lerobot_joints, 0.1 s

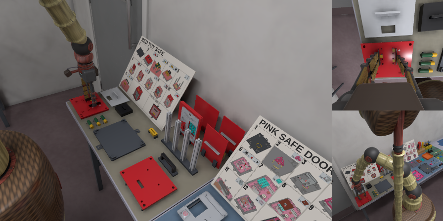R joints -38 24 34 92 1 29 39, 460 342 832, 0 0 -100, -1 -100 0, 56. Torso joints 234. Base. Camera 207 -564 1514, 48 60 -63, 81 -58 7
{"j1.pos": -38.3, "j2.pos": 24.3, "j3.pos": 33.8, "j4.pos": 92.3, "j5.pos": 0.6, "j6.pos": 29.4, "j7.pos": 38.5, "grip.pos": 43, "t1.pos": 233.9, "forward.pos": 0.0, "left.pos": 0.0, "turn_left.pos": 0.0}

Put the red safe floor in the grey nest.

{"j1.pos": -38.2, "j2.pos": 23.7, "j3.pos": 33.7, "j4.pos": 92.6, "j5.pos": 0.6, "j6.pos": 29.9, "j7.pos": 38.4, "grip.pos": 36, "t1.pos": 233.9, "forward.pos": 0.1, "left.pos": -0.1, "turn_left.pos": 0.0}
